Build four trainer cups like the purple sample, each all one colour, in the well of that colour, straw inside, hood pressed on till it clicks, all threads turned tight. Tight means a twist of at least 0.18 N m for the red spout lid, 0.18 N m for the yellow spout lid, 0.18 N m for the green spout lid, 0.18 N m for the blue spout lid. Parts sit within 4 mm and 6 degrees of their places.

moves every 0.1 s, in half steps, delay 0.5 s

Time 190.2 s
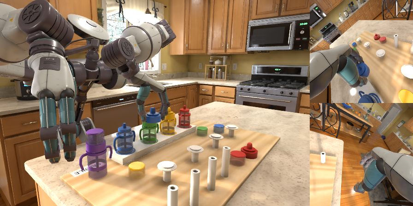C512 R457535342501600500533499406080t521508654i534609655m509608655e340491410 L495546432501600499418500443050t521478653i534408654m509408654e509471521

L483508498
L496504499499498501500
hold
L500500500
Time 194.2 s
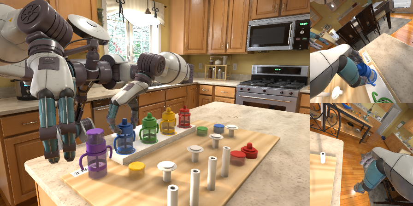C512 R457535342501600499533499406080t521508654i534609655m509608655e340491410 L474557429501600499581500558050t521478653i534408654m509408654e540523544

hold
L503506500501496499500t501476495i499512498m499511497
L503502500501494499500t500494500i500503500m500503500
Lt500501500i500499500m501500500
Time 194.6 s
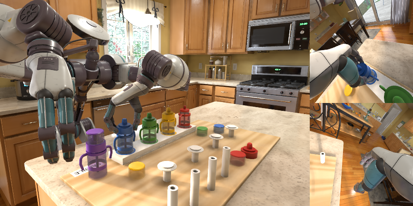C512 R457535342501600499533499406080t521508654i534609655m509608655e340491410 L474557429500600499595500530050t521478653i534408654m509408654e535526536

Lm500499500
Lt501500500i500499500
L500498500500498500500i500499500m500499500
L499482499500484500500t500503500i500496500m500497500
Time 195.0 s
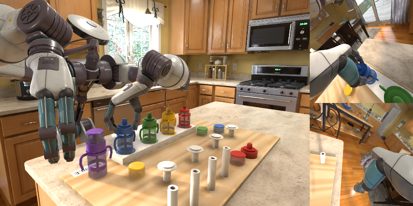C512 R457535342501600499533499406080t521508654i534609655m509608655e340492410 L474557429501600500595499532051t521478653i534408654m509407654e535526537

L499468499499466501500t500504500i499495500m500495500e518472525
L499474501499442501500t500503500i499497500e528462543
L500490503500424500500t500501500m500499500
L500498503499418499500t500499500
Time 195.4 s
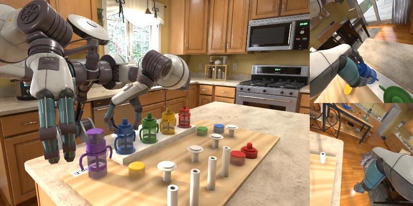C512 R457535342501600499533499406080t521508654i534609655m509608655e340491410 L474557429501600500594499533055t521481653i534406654m509405654e535526537

L499500501497420500500
L497500500497422500500
L497500500497422500500e503464511
L499498499497422500500
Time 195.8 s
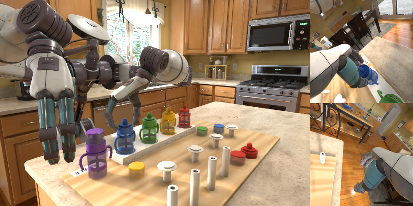C512 R457535342501600499533499406080t521508654i534609655m509608655e340491410 L474552429501600501574499567062t521484653i534402654m509401654e540519544

L500500500499420499500
L500500500499414499500
L499500499499410499500e469460454
Re499496501 L497500497500404497500
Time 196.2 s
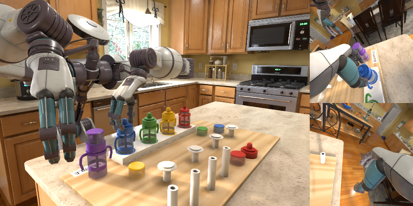C512 R457535342501600499533499406080t521508654i534609655m509608655e340491410 L474552429501600501525499597061t521483653i533402654m509401654e543510550

L499498499500398497500e444462419
L497506500503396497500
L497496497503396497500e422436417
L496500499504396496500e402386423
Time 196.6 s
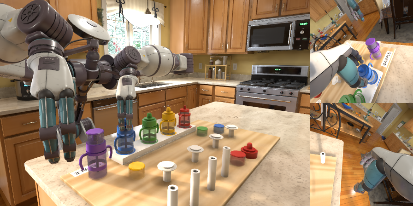C512 R457535342501600499533499406080t521508654i534609655m509608655e340491410 L474552429499600500464500593061t521483653i534402654m509401654e539503544

L500496500504396496500e389368433
L500496500503396497500
L500496500503398497500
L501502499503408497500e448522448
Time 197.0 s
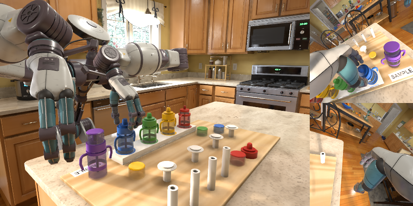C512 R457535342501600499533499406080t521508654i534609655m509608655e340491410 L474553429498600499410499544061t521483653i533402654m509401654e526496528

L503502497503424497500e452500463
L500500500504456498500
L499496501503484500500e487494493
hold
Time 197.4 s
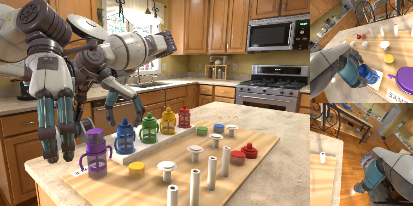C512 R457535342501600499533499406080t521508654i534609655m509608655e340491410 L473552429499600498405499470061t521483653i533402654m509401654e509482515

hold
L501512501t500498500i500502500m500501500
L500520503t500495500i500505500m500504500
L500516503
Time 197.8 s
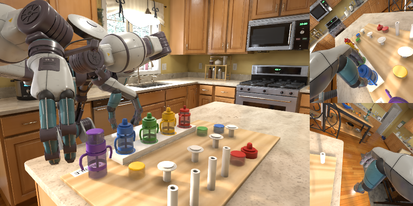C512 R457535342501600499533499406080t521508654i534609655m509608655e340491410 L474552429500600499422500438061t521483653i533402654m509401654e503482510

L499506501t500496500i500505500m500504500
Lt500501500i500499500m500504500
L500502500500504500500m500504500
L500506500500516500500t500499500i500500501m500499500
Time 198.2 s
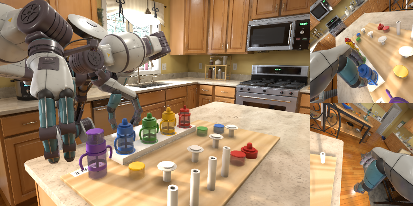C512 R457535342501600499533499406080t521508654i534609655m509608655e340491410 L474554429500600499421500438057t521481653i533404654m509403654e503483510

L500508500500534500500t501485498i499507499m500504499
L500508500500564500500t502472494i499514497m499510497e539508529
L500506500500590500500t503464490i498519496m499516495e552498544
L501506501497602500500t503465491e552470558
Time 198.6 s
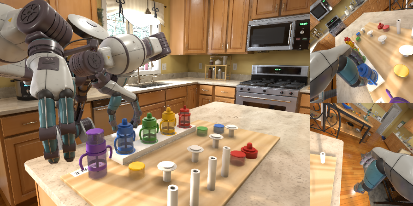C512 R457535342501600499533499406080t521508654i534609655m509608655e340491410 L474555429500600499421500439055t521481653i534405654m509408654e503484510

L501506501497606500500i498520496m500517495
L500506503499606501500
L501506501500604503500
L501508501499604501500
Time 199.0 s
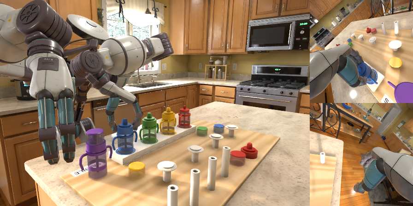C512 R457535342501600499533499406080t521508654i534609655m509608655e340491410 L474556429500600500402500478049t521476653i534406654m508408653e510483515

L501508501499604501500e577536587
L501506501499600504500e566540579
L501508501499594504500
L501508501499586504500e544544556
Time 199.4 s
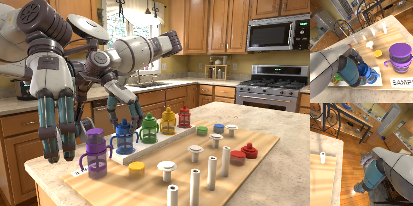C512 R457535342501600499533499406080t521508654i534609655m509608655e340491410 L474556429501600500415501552049t521476653i534406654m509408653e523480530

L500508503500578503500e532536542
L500506503500574503500
L501508501500572503500
L503508500502570504500
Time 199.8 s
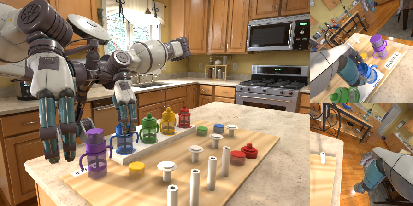C512 R457535342501600499533499406080t521508654i534609655m509608655e340491410 L474556429502600500464501593049t521476653i534406654m509408653e533485543

L501506499502570504500e508594486
L501506499501572501500e499634469
L503508500501576501500e486632456
L503508500503580503500
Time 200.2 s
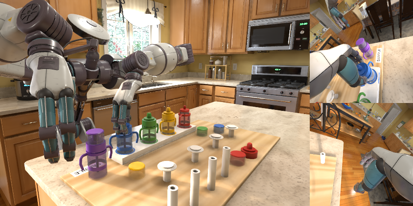C512 R457535342501600499533499406080t521508654i534609655m509608655e340490410 L474556429502600499527501596049t521476653i534406654m509408653e541495552

L500508500504578501500
L499508499503566500500
L500506500503538500500
hold
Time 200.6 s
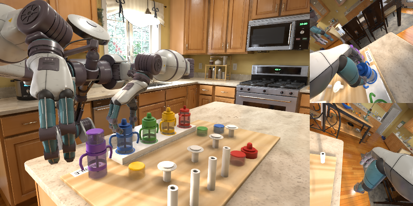C512 R457535342501600499533499406080t521508654i534609655m509608655e340491410 L474557429501600498572500569049t521476653i534406654m509409653e541518547

hold
L501504501t503468492i498518497m500515496
L500502500501496501500t501485498i499508499m500507499
L500504500t500501500i500499500m500501500
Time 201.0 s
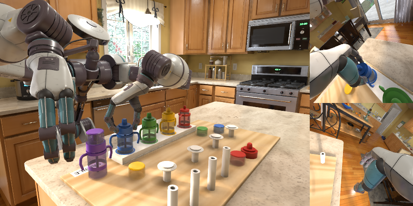C512 R457535342501600499533499406080t521508654i534609655m509608655e340491410 L474557429501600499595500531049t521476653i534406654m509409653e536525537

Lm500499500
Li500499500
L500498500500496500500t501500500i500499500m500499500
L500484500500484500500t501501500i500498500m500499500e509478511
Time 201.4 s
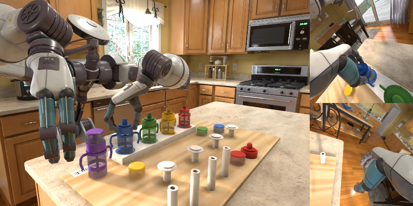C512 R457535342501600499533499406080t521508654i534609655m509608655e340491410 L474557429500600499595500531050t521477653i534406654m509408654e535525537

L500474500500466500500t501504500i500496500m500496500
L501478501500444500500t500504500
L500492503500426500500i500499500m500498500
L500498503500420500500i500501500e527454550
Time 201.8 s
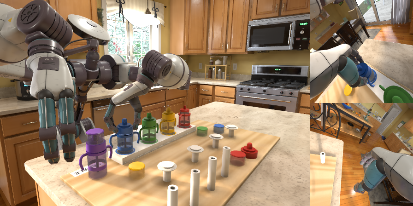C512 R457535342501600499533499406080t521508654i534609655m509608655e340491410 L474557429500600499595500533054t521479653i534404654m509406654e536525538

L499498501499422501500i500502500m500499500
L499500499497426500500t500499500i500501500
L500500500497426500500e505464515
L500500500497424500500
